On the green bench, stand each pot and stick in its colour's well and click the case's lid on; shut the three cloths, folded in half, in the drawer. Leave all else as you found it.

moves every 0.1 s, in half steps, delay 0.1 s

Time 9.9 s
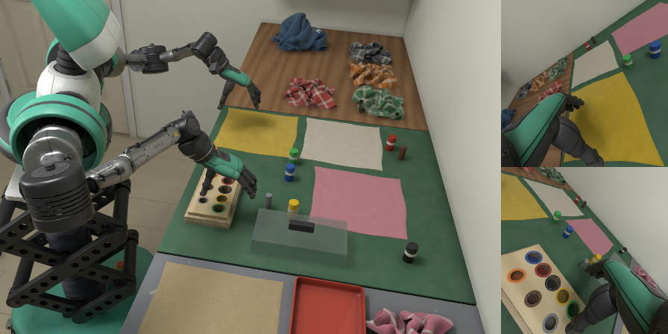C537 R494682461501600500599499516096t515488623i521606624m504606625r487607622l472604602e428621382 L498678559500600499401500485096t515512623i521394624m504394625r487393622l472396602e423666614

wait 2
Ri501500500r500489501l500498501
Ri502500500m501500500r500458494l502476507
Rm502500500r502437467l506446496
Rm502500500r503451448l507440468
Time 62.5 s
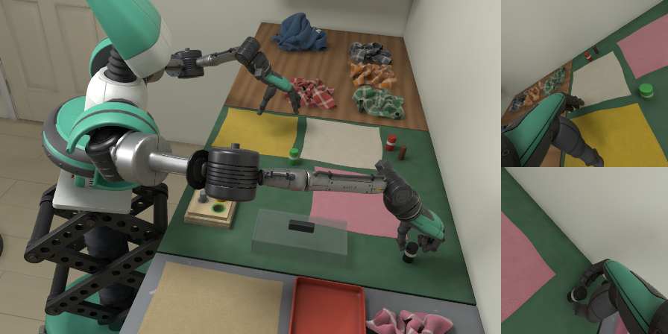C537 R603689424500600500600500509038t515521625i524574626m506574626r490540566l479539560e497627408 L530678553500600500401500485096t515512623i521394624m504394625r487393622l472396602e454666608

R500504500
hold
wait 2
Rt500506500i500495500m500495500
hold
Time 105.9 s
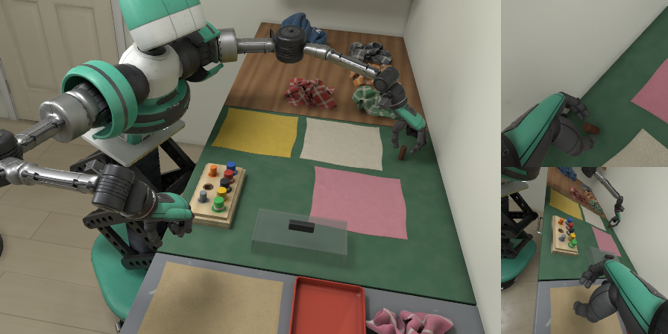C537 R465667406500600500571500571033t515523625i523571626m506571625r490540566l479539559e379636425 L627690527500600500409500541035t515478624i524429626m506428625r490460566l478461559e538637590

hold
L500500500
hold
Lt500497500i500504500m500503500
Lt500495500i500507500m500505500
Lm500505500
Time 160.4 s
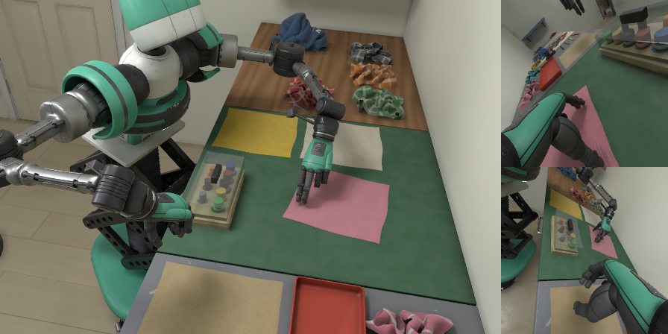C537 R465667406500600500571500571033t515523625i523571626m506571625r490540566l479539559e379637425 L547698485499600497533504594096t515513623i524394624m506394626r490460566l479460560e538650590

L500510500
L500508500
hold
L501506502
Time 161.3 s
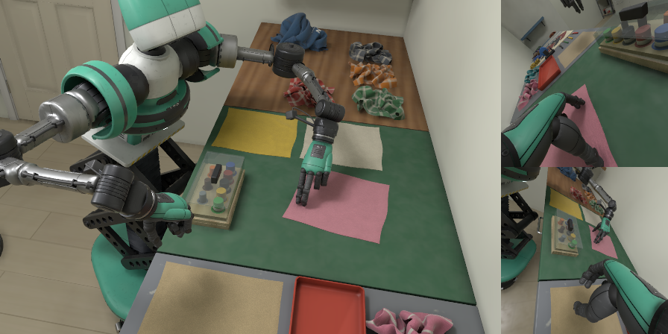C537 R465667406500600500571500571033t515523625i523571626m506571625r490540566l479539559e379637425 L547699485499600497533503594096t515512623i524394624m506394626r490460566l479460560e538650589

L493506504
L484506505498498501500
L474506505498496501500
L468506506500496500500t504498501
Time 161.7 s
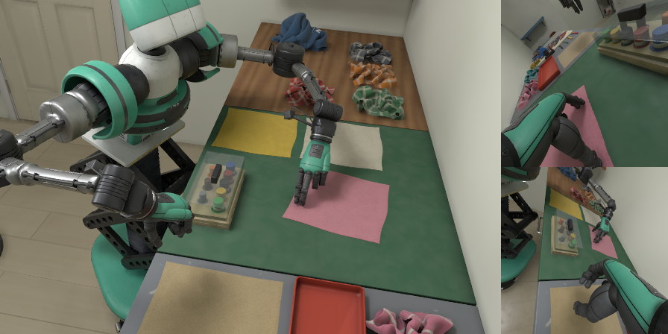C537 R465667406500600500571500571033t515523625i523571626m506571625r490540566l479539559e379637425 L545699485499600497533503594096t512513622i524394624m506394626r490460566l479460560e538650590

L462506508500496500500e499492517
L459506507498494501500t506497502
L458506509499494503500t507497502m502500500
L459506507501494502500t508496502m502500499
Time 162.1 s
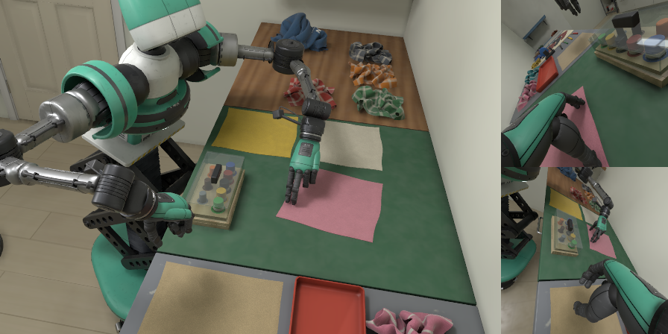C537 R465667406500600500571500571033t515523625i523571626m506571625r490540566l479539559e379636425 L539699486500600496529503596096t511514622i524394624m505394626r490460566l479460560e537649593

L459506507t509496502
L459506507499496503500t510496502
L459506507499494503500
L459506507498492501500t510495502
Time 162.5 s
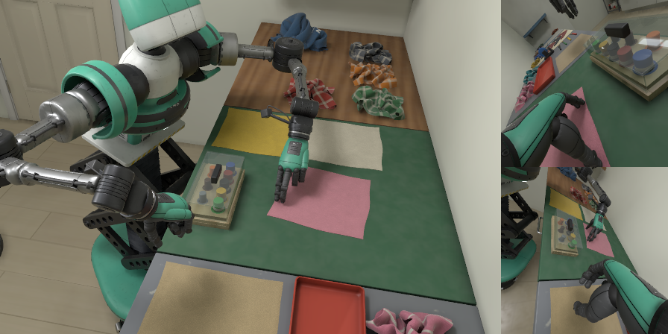C537 R465667406500600500571500571033t515523625i523571626m506571625r490540566l479539559e379636425 L530699488500600497526503596096t512514622i524394624m507394625r490460566l479460560e537648596

L458506509t510495502m500500501
L458506509499494503500t510495502m499500501e499494510
L459506507499494503500t510495502
L459506507499492503500t510495502
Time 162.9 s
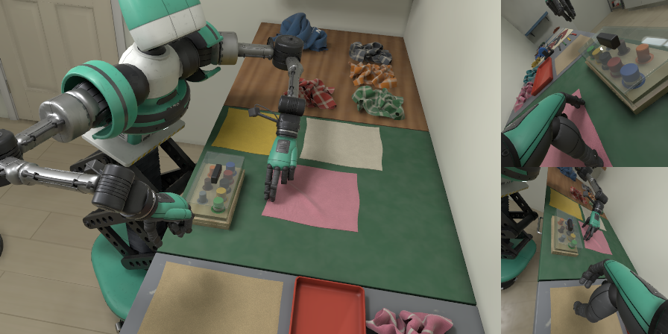C537 R465667406500600500571500571033t515523625i523571626m506571625r490540566l479539559e379636425 L524699489500600497523503597096t515513623i524394624m506393625r490460566l479460560e537647597

L459508507
L462508508498494501500m501501500
L467508508
L473508506499496503500
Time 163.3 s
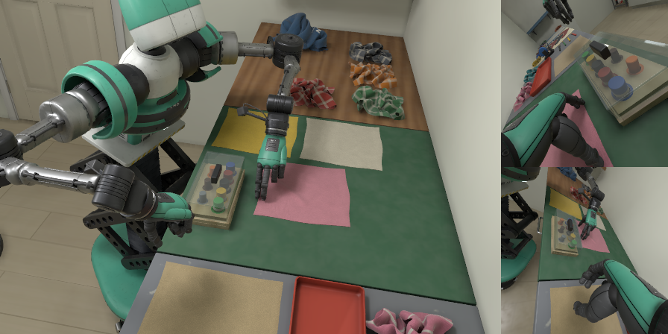C537 R465667406500600500571500571033t515523625i523571626m506571625r490540566l479539559e379636425 L517699490501600497520503598096t515512623i524394624m506393625r490460566l479460560e537646598

L482508505499496503500
L488508503
hold
hold
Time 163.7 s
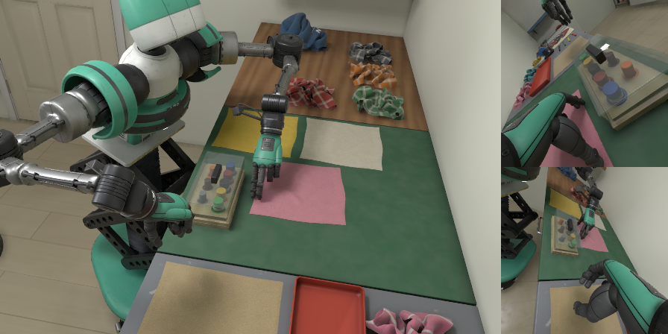C537 R465667406500600500571500571033t515523625i523571626m506571625r490540566l479539559e379637425 L514699490500600497519503598096t515512623i524394624m506394625r490460566l479460560e537646598

L495504503t502492502i500505501m501506500
L497498502t500488501i500511501m500511500
L498486501i500513500m500512500
L502472499t500488501i500511500m500512500
L506462498t500488500i500511500m500512500
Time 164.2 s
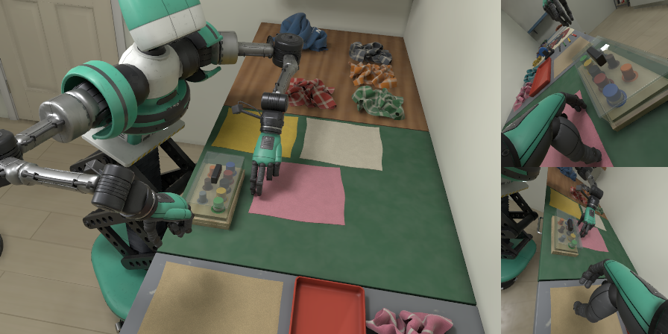C537 R465667406500600500571500571033t515523625i523571626m506571625r490540566l479539559e379637425 L514697490500600497519503598080t515501624i524408625m506405625r490460566l479460560e537646598

L509456499t500487500i500510500m500512500e501478504
L513456501t500495500i500504500m500505500
L519458504500498500500t500496500i500503500m500504500
L530464506500488500500t500495500i500503500m500503500
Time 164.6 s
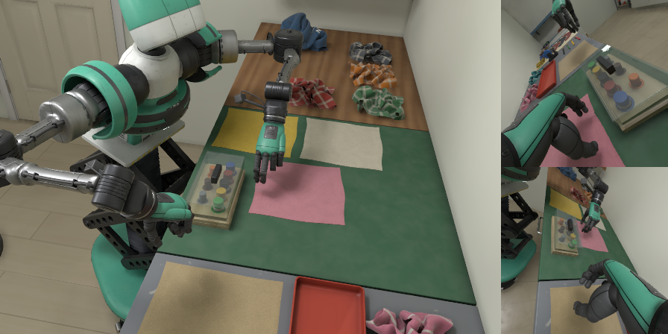C537 R465667406500600500571500571033t515523625i523571626m506571625r490540566l479539559e379637425 L517687491500600497518503598057t515490624i524418625m506417625r490460566l479460560e537641599

L540470507500478500500t501483498i499509499m500508498r500499498l500500498
L550476510501472502500t500500499i500501500m500501500r500500501l500501500
L555482512501470502500t500504500r500500501
L559484514502470499500
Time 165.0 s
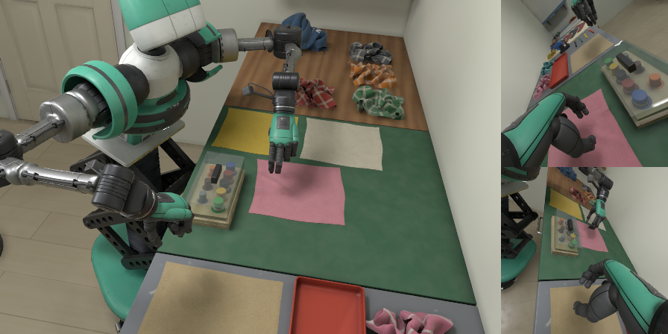C537 R465667406500600500571500571033t515523625i523571626m506571625r490540566l479539559e379637425 L527682492499600497500503600049t515484624i523421625m506421625r490460566l478461559e536639602

L559484514502470499500
L559484514500470500500e496486512
L559484514500470500500
L559484514502470499500
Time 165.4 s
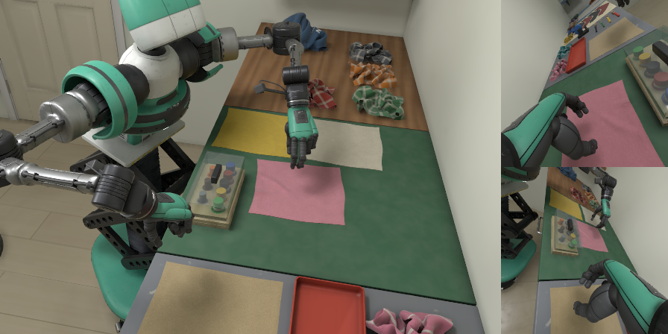C537 R465667406500600500571500571033t515523625i523571626m506571625r490540566l479539559e379637425 L539679495500600498478502598052t515487624i524420625m506420625r490460566l478461560e536637605

L559484514503470501500
L558484512503470501500
L558484512502472499500
L556486513502472499500
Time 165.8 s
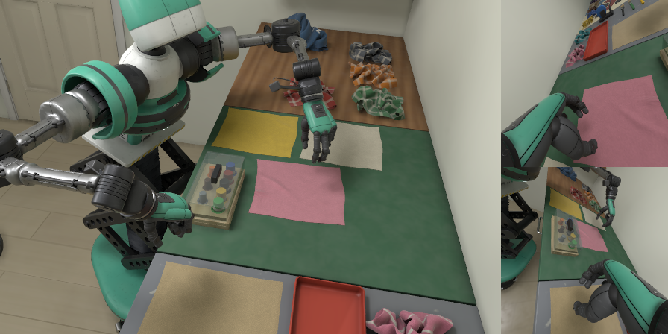C537 R465667406500600500571500571033t515523625i523571626m506571625r490540566l479539559e379637425 L550676498500600499460501592052t515487624i524420625m506420625r490460566l478461560e535636606

L556486513500470500500
L554486513500472500500
L545486511502478499500
L532490508502484499500e499488496
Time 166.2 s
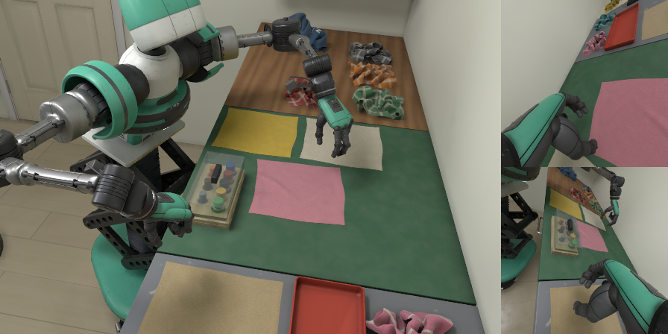C537 R465667406500600500571500571033t515523625i523571626m506571625r490540566l479539559e379637425 L562673500500600500443500582052t515487624i524420625m506420625r490460566l478461560e535635605

L519494504500490500500
hold
hold
hold
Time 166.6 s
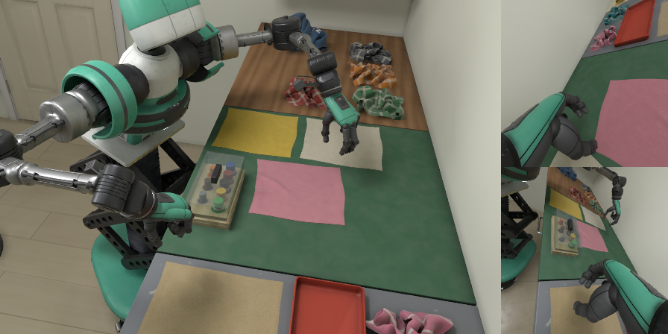C537 R465667406500600500571500571033t515523625i523571626m506571625r490540566l479539559e379637425 L566672501500600500438500578052t515487624i524420625m506420625r490460566l478461560e535633604

B498500501
B492500503
L499498503 B483499507
B473499512
B465499516
